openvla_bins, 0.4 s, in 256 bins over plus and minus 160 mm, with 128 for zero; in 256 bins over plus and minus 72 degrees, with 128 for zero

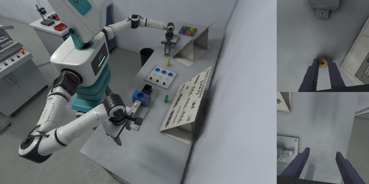R -70 207 691, 4 63 78, -47 70 -54, 72. L 271 -362 1379, 4 63 77, 98 12 -15, 24. Base. Camera 872, -4 -63 -77

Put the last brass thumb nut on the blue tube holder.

128 128 128 128 128 128 144 128 121 119 128 128 128 0 128 128 128
